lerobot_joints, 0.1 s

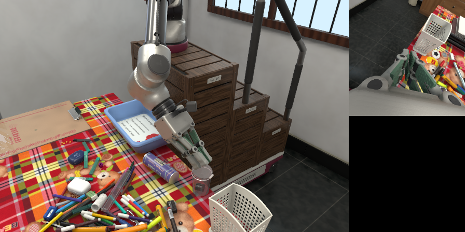R joints -55 57 71 66 41 77, 605 616 110, -24 70 -67, 95 32 0, 4. Camera 975 1056 612, -46 -70 -54, -84 55 0
{"j1.pos": -54.8, "j2.pos": 57.0, "j3.pos": 71.1, "j4.pos": 66.4, "j5.pos": 40.9, "j6.pos": 77.1, "grip.pos": 3}

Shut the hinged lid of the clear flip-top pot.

{"j1.pos": -54.6, "j2.pos": 58.8, "j3.pos": 70.2, "j4.pos": 67.4, "j5.pos": 41.1, "j6.pos": 76.0, "grip.pos": 6}
